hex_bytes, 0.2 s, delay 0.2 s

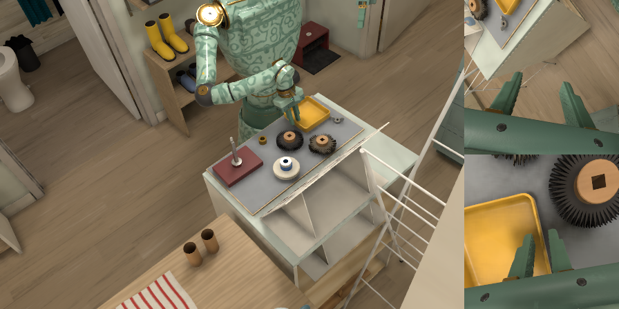R 64 1168 1133, 16 96 -21, -81 0 -59, 20. L 353 968 1410, -15 87 -48, 27 50 82, 52. Base. Camera 2113, -12 76 64, 99 15 0

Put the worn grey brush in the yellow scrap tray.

9BC80378F81E89E7CE7A9800800800800800800874800800800
